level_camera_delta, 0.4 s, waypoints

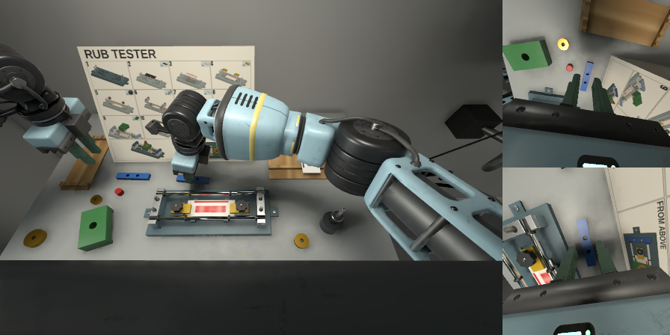R -161 474 304, -20 98 2, 10 0 100, 33. L -380 395 305, -1 100 0, 3 0 100, 22. Base. Head 0 56. Camera 516, 0 83 56, 100 0 0

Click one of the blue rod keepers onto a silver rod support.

R498527500500498501467 L500500500 B500500500 E500500
